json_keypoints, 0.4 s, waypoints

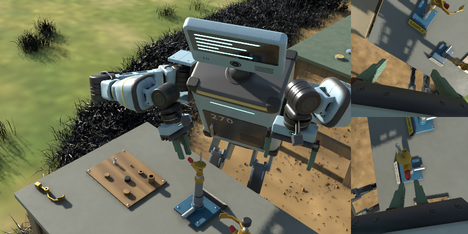R 435 -70 1038, 13 41 -90, 95 -31 0, 23. L 460 258 1165, 0 0 -100, 0 -100 0, 110. Base. Camera 1371 334 1914, -74 -35 -58, -43 90 2
{"right": {"points": [418.6, -118.4, 1146.3, 414.4, -62.9, 1037.9, 455.1, -76.3, 1037.9]}, "left": {"points": [460.3, 257.8, 1284.7, 460.4, 192.8, 1164.8, 460.4, 322.8, 1164.7]}, "base": [0.0, 0.0, 0.000]}

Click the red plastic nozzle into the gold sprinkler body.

{"right": {"points": [419.0, -117.6, 1146.5, 425.5, -66.2, 1037.8, 444.5, -72.5, 1037.8]}, "left": {"points": [460.5, 258.2, 1284.8, 460.6, 193.2, 1164.8, 460.6, 323.2, 1164.7]}, "base": [-0.5, -0.1, 0.000]}
